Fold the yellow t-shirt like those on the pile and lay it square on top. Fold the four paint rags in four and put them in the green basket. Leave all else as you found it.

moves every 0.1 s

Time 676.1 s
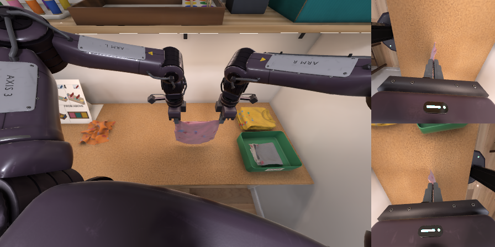C553 R548618343500600500499500400002e593525288 L495618344500600500501500600002e429523322

hold
hold
R501501498 L500500499
R501502498 L500502498
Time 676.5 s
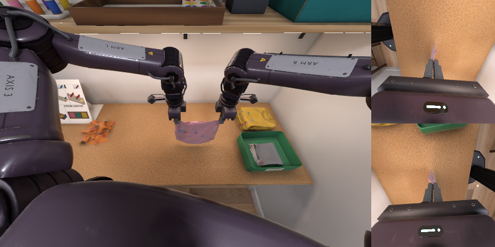C553 R548618343500600500499500400002e593525288 L495618344500600500501500600002e429524322

R501505498 L499505497
R501507497 L499507497
R501510495 L499510496
R502512493 L499512493
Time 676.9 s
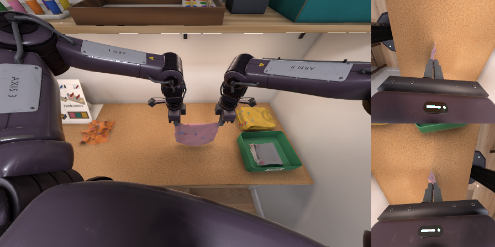C553 R548621342500600500499500400002e594527288 L495621343500600500501500600002e428525322

R502513491 L499513491
R501514489 L499514489
R501514486499500500500 L500514485499500500500
R501513482 L500513482
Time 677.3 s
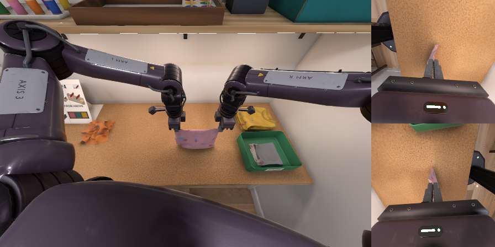C553 R549628338500600499499499400002e596530288 L494628338500600500501500600002e428529323

R501512479 L500513479499500501500
R500512477499500500500 L500513477498500501500
R501513476 L500512476e503504502
R500513475499500500500e506504497 L499512476499500500500
